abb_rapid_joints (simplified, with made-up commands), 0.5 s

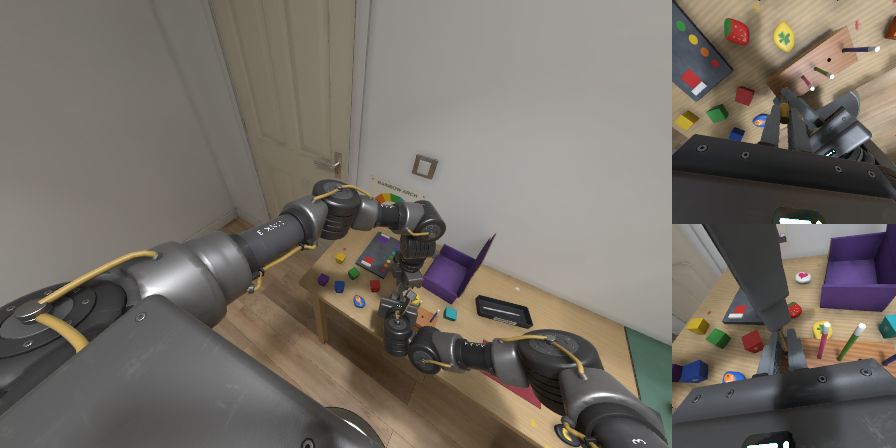R joints 58 2 -128 78 23 -69 100, 561 28 106, 85 15 -50, 18 -98 0, 11. L joints 76 -3 -101 57 -74 -6 96, 561 29 167, 0 0 -100, -81 -59 0, 12. Torso joints 909. Base. Camera 122 38 828, 63 33 -70, 47 -88 0
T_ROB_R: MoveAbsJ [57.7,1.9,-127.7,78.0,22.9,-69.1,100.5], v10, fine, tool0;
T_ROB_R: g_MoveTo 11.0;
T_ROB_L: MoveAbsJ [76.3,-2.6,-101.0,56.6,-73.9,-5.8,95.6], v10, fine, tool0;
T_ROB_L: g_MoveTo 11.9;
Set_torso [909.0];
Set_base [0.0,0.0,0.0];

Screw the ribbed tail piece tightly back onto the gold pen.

T_ROB_R: MoveAbsJ [57.7,2.0,-127.7,78.1,22.9,-69.2,100.4], v10, fine, tool0;
T_ROB_R: g_MoveTo 6.2;
T_ROB_L: MoveAbsJ [79.8,-3.4,-109.9,59.0,-68.3,0.9,58.5], v80, fine, tool0;
T_ROB_L: g_MoveTo 6.1;
